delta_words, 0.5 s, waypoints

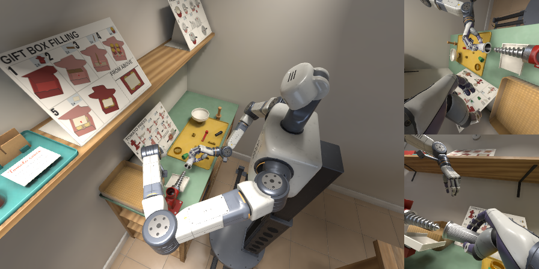R -1 947 708, -79 52 -33, -60 -77 22, 27, tips 15 24 124, 24 66 125, 6 66 125, -10 43 56, -22 42 51. L -203 802 584, -55 81 21, -62 -23 -75, 44, tips 15 -17 124, 23 -76 126, 6 -77 125, -10 -40 66, -21 -39 59. Base. Camera 1891, 5 72 70, 100 -6 0

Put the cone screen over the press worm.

R left 35 down 3 near 88 tipaway 1 cw 1 close 14t502529490i498485495m499485494r500500500l500500500 L right 0 open 1t500501500i500500500m500499500r500500500l500500500 B500500500
